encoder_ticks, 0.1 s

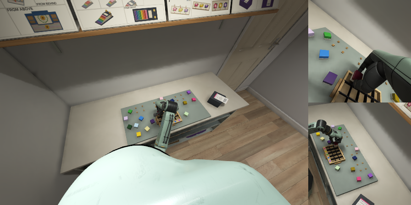R joints 45 8 115 20 -92 -31, 486 -287 94, -1 -1 -100, 99 -15 0, 14, tips 20 32 148, 21 78 150, 8 54 76, -14 51 68. Torso joints 654. Base. Camera 97 -34 826, 54 -28 -79, -46 -89 0
2563,2140,3355,2279,1006,1701,14,20,32,148,21,78,150,8,54,76,-14,51,68,654,0,0,2048

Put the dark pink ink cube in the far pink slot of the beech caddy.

2559,2131,3340,2285,1027,1694,0,21,45,145,22,66,147,8,54,76,-13,50,68,654,0,0,2048
